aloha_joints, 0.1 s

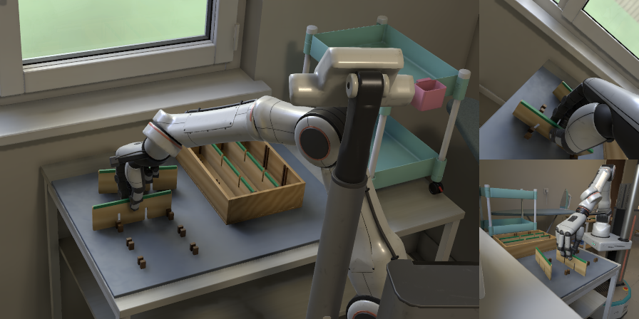R joints -47 24 96 -38 34 36, 552 479 813, -1 0 -100, 92 40 -1, 1, tips 22 54 176, 33 77 178, 9 76 178, -14 57 92, -30 56 83. Torso joints 345. Base. Camera -988 450 1945, 83 -12 -54, -8 -99 9
[-0.818, 0.414, 1.672, -0.656, 0.590, 0.634, 0.01, 0.022, 0.054, 0.176, 0.033, 0.077, 0.178, 0.009, 0.076, 0.178, -0.014, 0.057, 0.092, -0.030, 0.056, 0.083, 0.345, 0.000, 0.000, 0.000]

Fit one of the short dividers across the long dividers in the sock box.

[-0.818, 0.414, 1.671, -0.655, 0.591, 0.632, 0.00, 0.024, 0.070, 0.170, 0.032, 0.069, 0.175, 0.008, 0.070, 0.173, -0.015, 0.057, 0.089, -0.029, 0.057, 0.079, 0.345, 0.000, 0.000, 0.000]
